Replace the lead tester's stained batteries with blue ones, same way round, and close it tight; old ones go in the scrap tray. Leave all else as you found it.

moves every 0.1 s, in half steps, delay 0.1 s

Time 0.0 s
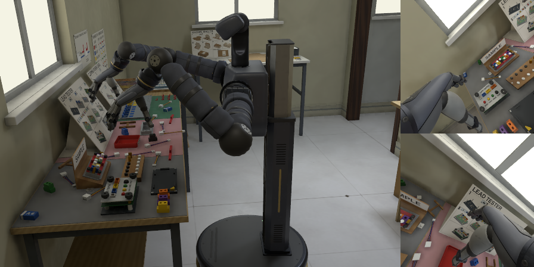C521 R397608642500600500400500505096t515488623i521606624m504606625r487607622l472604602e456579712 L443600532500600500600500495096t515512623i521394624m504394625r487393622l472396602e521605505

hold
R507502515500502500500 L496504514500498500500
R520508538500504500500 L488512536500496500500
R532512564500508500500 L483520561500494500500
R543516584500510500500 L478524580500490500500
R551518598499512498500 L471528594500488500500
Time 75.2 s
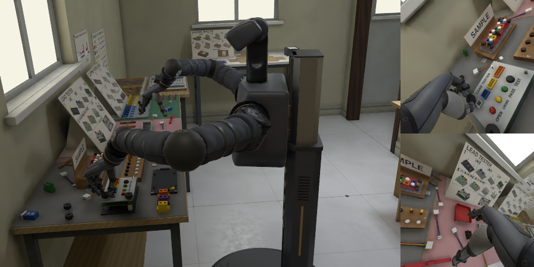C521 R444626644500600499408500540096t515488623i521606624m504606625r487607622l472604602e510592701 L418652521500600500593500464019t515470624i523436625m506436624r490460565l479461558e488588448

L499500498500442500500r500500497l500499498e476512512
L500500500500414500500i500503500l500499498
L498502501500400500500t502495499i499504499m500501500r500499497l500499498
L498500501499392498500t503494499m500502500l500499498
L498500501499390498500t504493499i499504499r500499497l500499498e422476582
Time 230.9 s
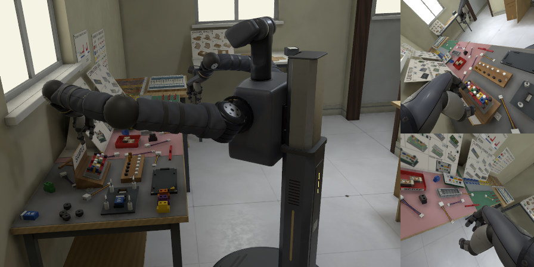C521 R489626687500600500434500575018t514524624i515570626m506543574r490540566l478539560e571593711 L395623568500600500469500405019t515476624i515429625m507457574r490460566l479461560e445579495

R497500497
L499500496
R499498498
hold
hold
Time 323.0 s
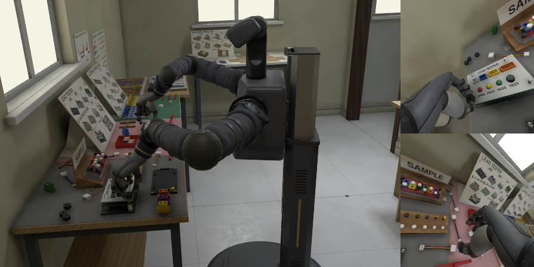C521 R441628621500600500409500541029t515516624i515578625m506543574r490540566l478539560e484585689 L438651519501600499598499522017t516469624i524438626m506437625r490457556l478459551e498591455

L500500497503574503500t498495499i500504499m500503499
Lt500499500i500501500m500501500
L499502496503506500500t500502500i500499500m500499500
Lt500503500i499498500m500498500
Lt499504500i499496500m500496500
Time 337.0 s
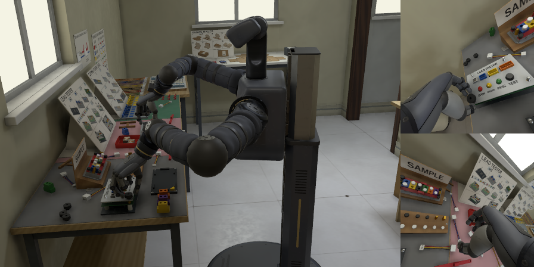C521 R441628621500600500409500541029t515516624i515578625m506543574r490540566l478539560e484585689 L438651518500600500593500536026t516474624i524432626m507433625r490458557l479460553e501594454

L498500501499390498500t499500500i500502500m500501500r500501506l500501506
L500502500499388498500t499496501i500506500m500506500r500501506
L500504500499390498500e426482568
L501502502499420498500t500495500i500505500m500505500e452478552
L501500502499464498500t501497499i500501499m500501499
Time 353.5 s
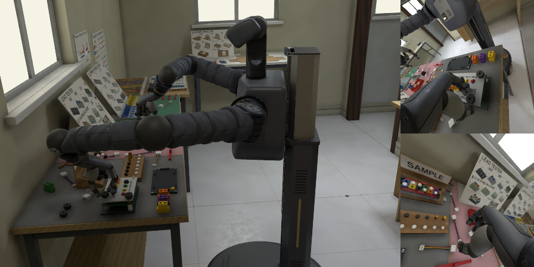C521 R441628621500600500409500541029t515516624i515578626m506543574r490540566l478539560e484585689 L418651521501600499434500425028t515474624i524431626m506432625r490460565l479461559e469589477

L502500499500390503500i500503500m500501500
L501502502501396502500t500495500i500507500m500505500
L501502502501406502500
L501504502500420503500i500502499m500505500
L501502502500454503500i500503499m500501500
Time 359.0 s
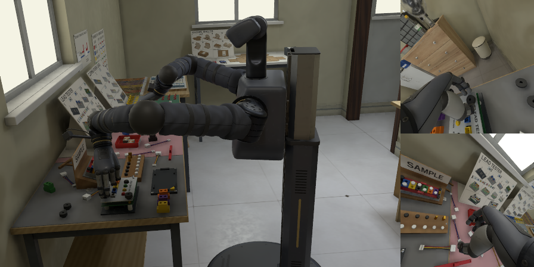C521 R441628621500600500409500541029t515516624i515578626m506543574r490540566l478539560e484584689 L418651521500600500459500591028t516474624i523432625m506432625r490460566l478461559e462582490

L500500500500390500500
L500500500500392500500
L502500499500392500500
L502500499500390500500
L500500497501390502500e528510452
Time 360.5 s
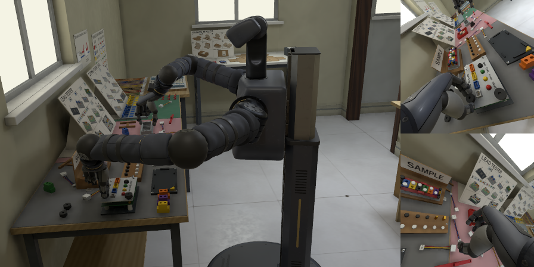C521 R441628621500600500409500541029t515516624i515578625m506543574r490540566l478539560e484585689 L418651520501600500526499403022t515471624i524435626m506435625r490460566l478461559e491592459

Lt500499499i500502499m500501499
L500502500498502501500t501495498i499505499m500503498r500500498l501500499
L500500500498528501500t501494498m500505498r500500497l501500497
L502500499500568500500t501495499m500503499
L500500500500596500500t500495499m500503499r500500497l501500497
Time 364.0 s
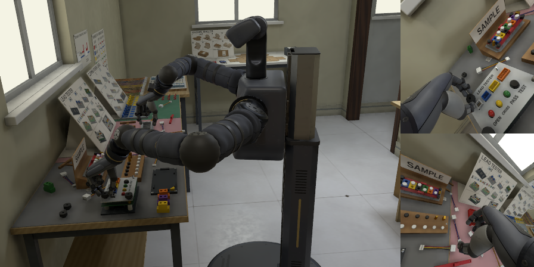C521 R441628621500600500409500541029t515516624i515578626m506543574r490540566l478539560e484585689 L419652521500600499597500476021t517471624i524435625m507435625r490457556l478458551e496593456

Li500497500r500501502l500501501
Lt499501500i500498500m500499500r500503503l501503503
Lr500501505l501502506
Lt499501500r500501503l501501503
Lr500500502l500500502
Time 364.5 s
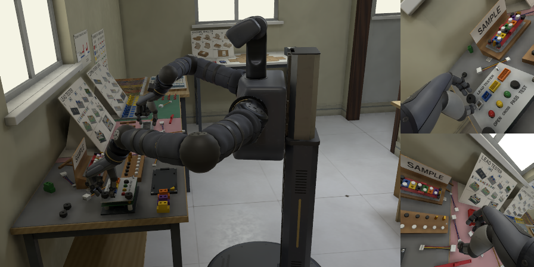C521 R441628621500600500409500541029t515516624i515578626m506543574r490540566l478539560e484585689 L418651521500600500597500477027t515473624i524432625m507432625r490459559l478460554e496593456

Lr500500502l500500502
Lt500501501r500500502
Lr500500502
L498498501500482500500m499499500r500500502l500500502
L500498500500446500500r500500502e471500516
L501498502500418500500r500500502
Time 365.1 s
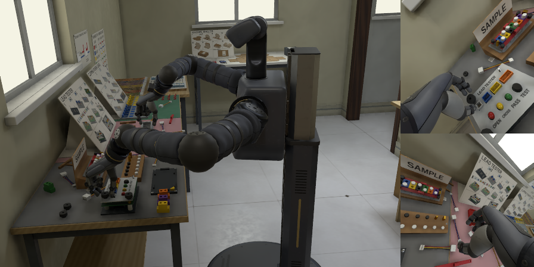C521 R441628621500600500409500541029t515516624i515578625m506543574r490540566l478539560e484585689 L418651521501600500599499488028t515475625i524432625m506432625r490459564l478460558e496592456

L500498503500402500500l501500501
L498496501498394501500r500501501
L498496501497390500500
L500498500499388498500e418476577
L500500500499388498500
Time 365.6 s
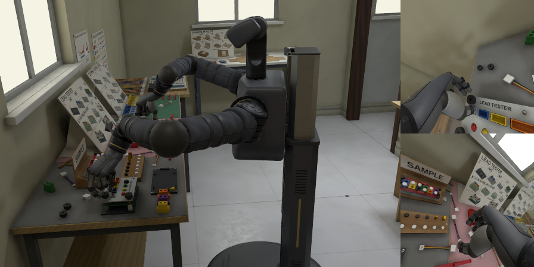C521 R441628621500600500409500541029t515516624i515578626m506543574r490540566l478539560e484585689 L418651521500600501567499574029t515475625i524432625m506431625r490460566l479460559e478588468

L501500502499390498500e440474578
L501500502499390498500e451460579
L500496500499388498500e460472569
L500498500499388498500
L500500500499390498500
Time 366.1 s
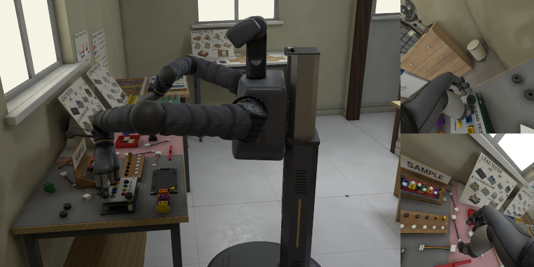C521 R441628621500600500409500541029t515516624i515578626m506543574r490540566l478539560e484585689 L418651521500600500469500595029t515475625i524432625m506431625r490460566l479460559e463581488

L500500500500392500500
L500500500500392500500
L502500499500390500500
L500500497500390500500
L500500497500390500500
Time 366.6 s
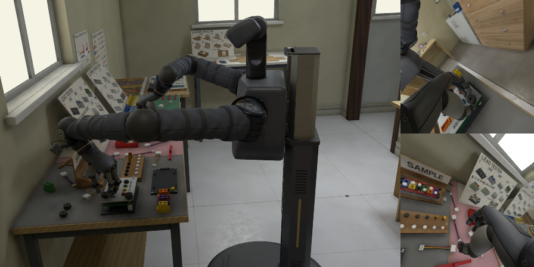C521 R441628621500600500409500541029t515516624i515578625m506543574r490540566l478539560e484585689 L418651521500600500402500521029t515475625i524432625m506431625r490460566l479460559e459588492

L502500499500392500500
L500500500501392502500e540500441
L500500500501390502500
L502498499501390502500
L502498499501390502500
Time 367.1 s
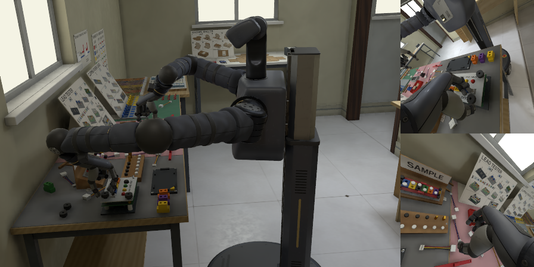C521 R441628621500600500409500541029t515516624i515578625m506543574r490540566l478539560e484585689 L418651521501600499432500426029t515475625i524432625m506431625r490460566l479460559e467590479

L502500499500390503500
L502502499500392503500t500494500i500504500m500503501
L501502502501398502500i500505500m500504501
L501502502501406502500t500494500i500505500m500505500
L501502502500434503500t500499500e544500475
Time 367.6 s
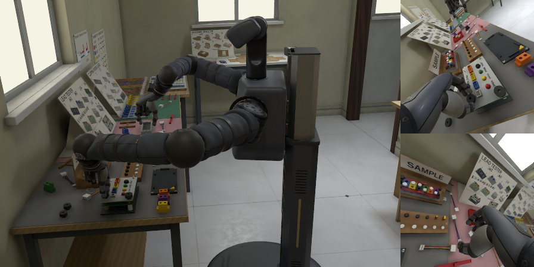C521 R441628621500600500409500541029t515516624i515578625m506543574r490540566l478539560e484585689 L418651521501600500526499403021t515470625i524435626m506434626r490460566l479460559e487592461

L501500502500472503500t501495498i499502499m500502499
Lt502490497i499504499m500503499r500500498l500500498
L501502502501502502500t503487496i499505498m500504498r500500497
L501500502500528500500r500500497l501500497
L501500502500568500500r500500497
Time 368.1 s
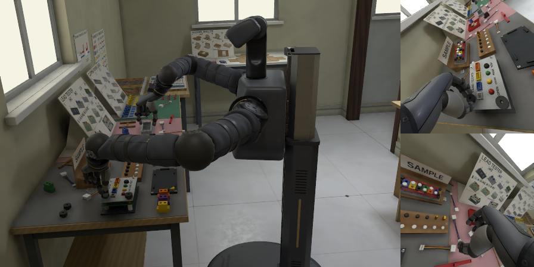C521 R441628621500600500409500541029t515516624i515578625m506543574r490540566l478539560e484585689 L418651520500600500543500410016t514468624i524437625m506438625r490460564l479460558e493592457

L500502503500596500500t502491498r500500497l501500498
L500504503500606500500t501495499i499504499m500501500r500500497l500500498
L501504502500610500500r500499498l500500498
L501504502499612498500
L501504502499612498500e425494579
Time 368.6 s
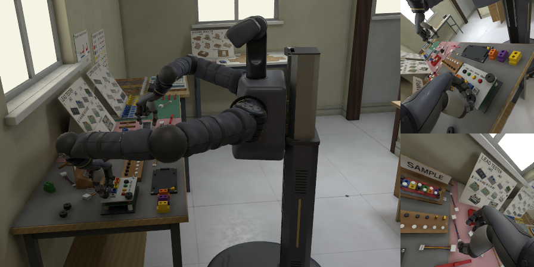C521 R441628621500600500409500541029t515516624i515578625m506543574r490540566l478539560e484585689 L418651521499600500454500411015t516467624i523436625m506439624r490460560l479460554e477592469

L503504500499612498500
L502502499499612498500
L502504499499612498500
L502504499497612500500e472480551
L502504499497610500500t499494498i500503499r499499500l500499500e483464542
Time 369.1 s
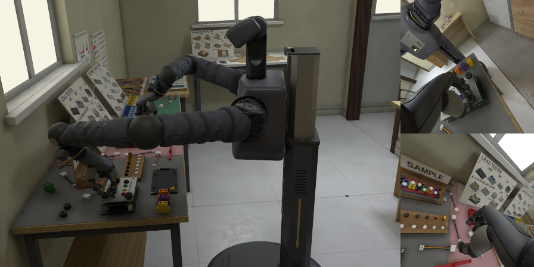C521 R441628621500600500409500541029t515516624i515578626m506543574r490540566l478539560e484585689 L418651521500600501401500485015t516468624i523437625m506439624r490460560l479460554e461591487

L500504497497610500500e494460528
L500502497497612500500
L500502497497612500500
L500504497500610500500e517472483
L500504497500610500500
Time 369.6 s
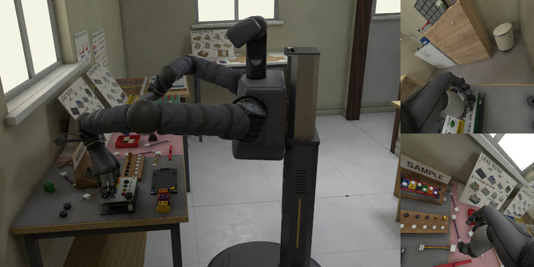C521 R441628621500600500409500541029t515516624i515578626m506543574r490540566l478539560e484585689 L418651521500600500437500578015t515467624i523437625m506439624r490459560l478459554e460582493

L500502497498612501500
L499504498498612501500
L499504498500610500500
L499504498500610500500
L499504498500612500500e568528416
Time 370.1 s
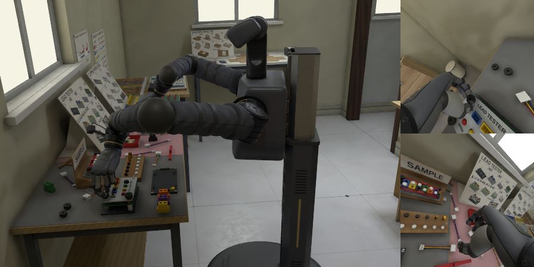C521 R441628621500600500409500541029t515516624i515578625m506543574r490540566l478539560e484585689 L418651521501600500545499589014t515467623i523438624m506438624r490459560l478459554e469578481

L499504498501612502500e580550409
L499504498501612502500t498496499i500501500
L500504497501606502500t500496499i500501500
L500504497501598502500
L500506497501588502500t499498500
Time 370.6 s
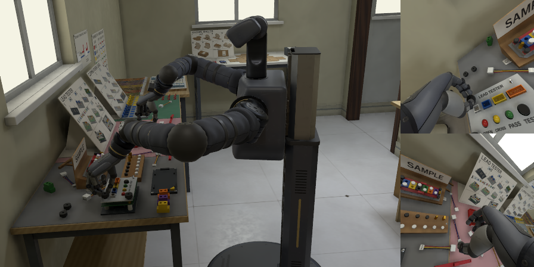C521 R441628621500600500409500541029t515516624i515578626m506543574r490540566l478539560e484585689 L418651521501600500600499509010t517463622i523439624m506438624r490459560l478459554e489588460

L499504498501554502500t498501501i500499501m501500500r500500501l501500501
L500506497t497507501i500495501m501496500r500500503l501502503
Lt497511502i500493501m500494501r500500504
L499506496500494500500t496512502m500494501r500500504l500500502
L499506496500464500500t496513502r500500502l500500502e485504507
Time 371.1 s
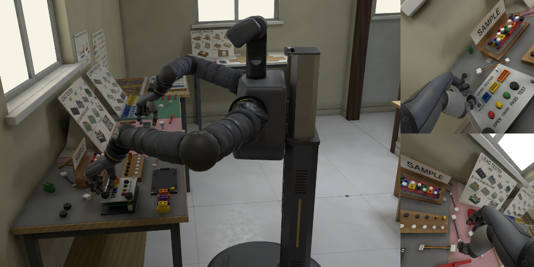C521 R441628621500600500409500541029t515516624i515578625m506543574r490540566l478539560e484585689 L418651521500600500597500477019t517467623i523434625m506434625r490459563l479461557e496592456

L500500500501430502500r500500502e464506519
L500496503500408500500t500501500l500500502
L498494504500396500500
L498496501498392501500t501498500r500501501
L498500501497390500500e414470575
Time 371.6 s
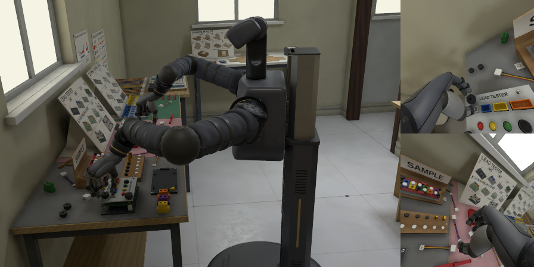C521 R441628621500600500409500541029t515516624i515578626m506543574r490540566l478539560e484585689 L418651521501600501592499540029t515476625i523432626m506432625r490459565l478461559e485591463

L500502500497388500500t500494500i500505500m500505500
L501502502497390500500e434482574
L501502502499416498500t500494500i500506500m500505500e456480560
L498498501500460500500t500498499i500501499m500501499
L499498498500490500500t501494498i500502499m500502499r500500499l501500499
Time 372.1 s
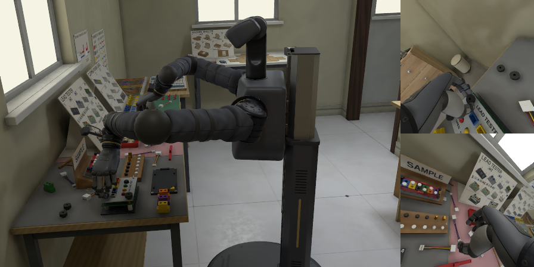C521 R441629621500600500409500541029t515516624i515578625m506543574r490540566l478539560e484585689 L418651521500600500517500599020t514471625i523437626m506436626r490460566l478461559e467585481

Lt501490497i500504498m500504498r500500497l501500497
L500500500500526500500t502489497m500504498
L500500500500570500500t501492498m500503499r500500497l501500497
L502500499500600500500t501495499i499501500r500500497l500500498
L500502497500608500500t499496499m500502500l500500498
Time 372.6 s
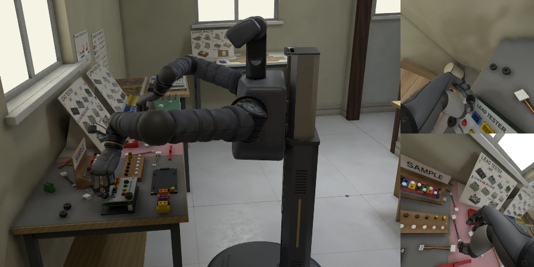C521 R441628621500600500409500541029t515516624i515578625m506543574r490540566l478539560e484585689 L418651521500600500548500588014t516467624i524439624m506438624r490460563l479461556e470585478

L502504496500610500500t499496499i500501500r500499498l500499498
L503506497500610500500t498496499
L503506497500606500500i500502500r500499499
L500506497501598502500t497497499m500502499r500499498
L500506497501584502500t497496499i500502500l500499499
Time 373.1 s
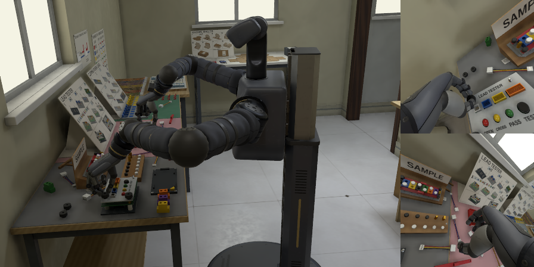C521 R441628621500600500409500541029t515516624i515578626m506543574r490540566l478539560e484585689 L418651521501600499600499506010t519464623i523440625m506438624r490459560l479459554e490591460

L499506496501550502500t497495499i500503499m500503499r500499498l500499498
Lr500499498
L497506500l500500498
Lr499499498
L499506498i499501500
Lt497499499i500497500m500500499r500500502l500501501
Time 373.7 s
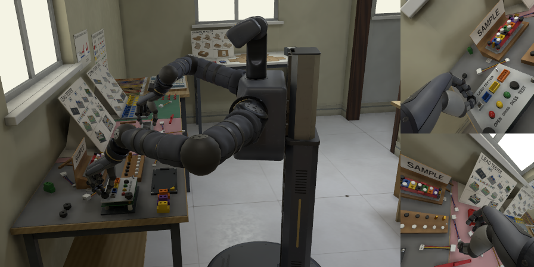C521 R441628621500600500409500541029t515516624i515578625m506543574r490540566l478539560e484585689 L418651521499600500597500475009t519464623i523442624m506439625r490458557l478459551e497594455

Lt497507501i500493501m500496500r500501504l501502505
Lt496511502i501490502m500493501r500501505l501503506
Lt496512502i500492501r500501504l501501506
Lt496513502i500496500
Lr500500502l500499503
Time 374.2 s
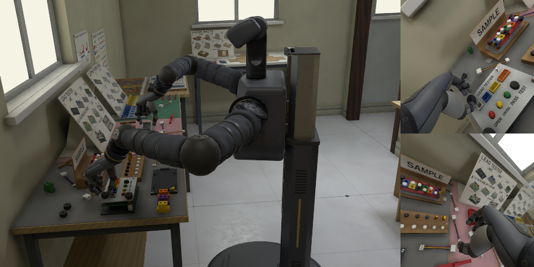C521 R441628621500600500409500541029t515516624i515578626m506543574r490540566l478539560e484585689 L418651521500600500597500475026t515473624i524432625m506432625r490459562l479461558e497595455

Lt500501500r500500502
L500494500t500498500r500500502l500500501e500492500
L497472500500498500500r500500502e500488500
L485454497500488500500e489480509
L453466490499458498500r500501501
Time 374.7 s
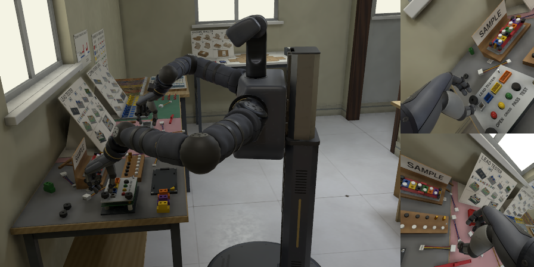C521 R441628621500600500409500541029t515516624i515578626m506543574r490540566l478539560e484584689 L417647520500600500597500477029t515475625i523432625m506432625r490459565l478461560e497593455

L420484481499428498500r500501501
L397496476500408500500
L393502474500402500500
L407518478498414501500
L429534483498434501500
